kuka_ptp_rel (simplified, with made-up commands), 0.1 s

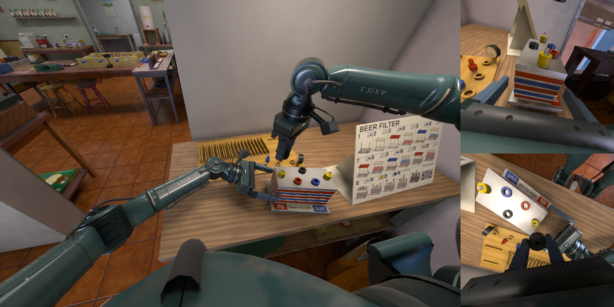R joints 106 58 -96 115 -80 93 -156, 407 -242 203, 1 0 -100, -54 84 0, 33. L joints 53 1 -75 65 -58 46 -80, 403 -229 67, -27 -92 -29, -96 28 0, 110. Torso joints 419. Base. Camera 111 -18 504, 73 -16 -67, -21 -98 0

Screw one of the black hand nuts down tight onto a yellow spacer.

R: PTP_REL {A1 1.04, A2 0.78, A3 -1.43, A4 0.57, A5 0.18, A6 -0.59, A7 -1.06}
R: GRIP(22.8)
L: PTP_REL {A1 -0.13, A2 -0.90, A3 -0.23, A4 -0.70, A5 -0.18, A6 -0.38, A7 -0.10}
